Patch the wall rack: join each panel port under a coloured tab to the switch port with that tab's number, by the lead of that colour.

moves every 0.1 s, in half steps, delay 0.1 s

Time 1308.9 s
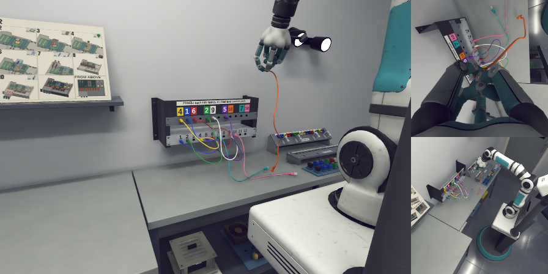C516 R561495467493591541422521441007t500498639i486505615m506511639r493518642l520507590e584448341

R510508490499500498500
R509508489
R509510489
R510510490
R510510490499500498500
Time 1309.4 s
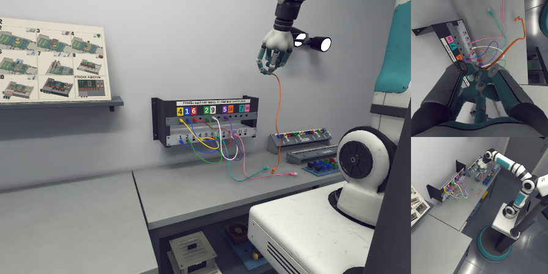C516 R563497464494591541422521441006t500498639i486505615m506511639r493518642l520507590e585448339

R509510489
R509510489497500499500
R512510489
R510510490
R509510492499500498500
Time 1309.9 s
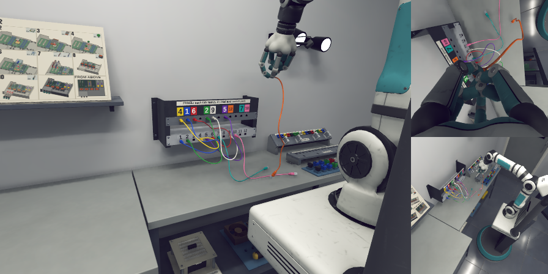C516 R565501461494592539423521440007t500498639i486505615m506511639r493518642l520507590e585448337

R505514497
R499516503
R495516511498500501500
R491514516
R486510522498500501500
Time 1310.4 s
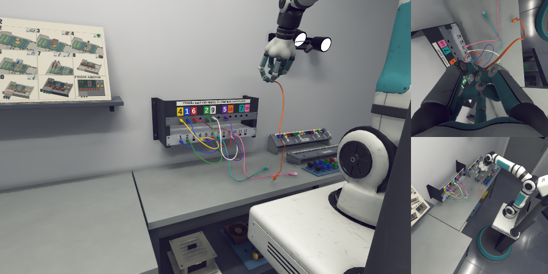C516 R565505462495592538423521440007t500498639i486505615m506511639r493518642l520507590e585448337

R482510524498500501500
R480512528
R478512532499500503500
R476514536
R475518538498498501500
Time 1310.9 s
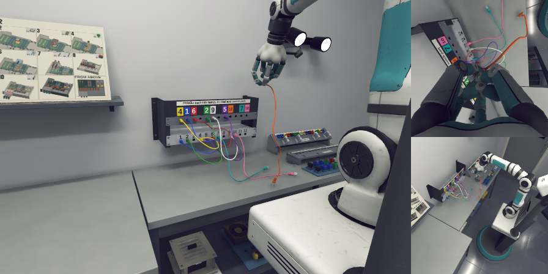C516 R559508470494593537422519440006t500498639i486505615m506511639r493518642l520507590e583448345

R474526544497498502500
R472536548497500502500
R475548548496502501500
R477558545496502501500
R481566540494502502500
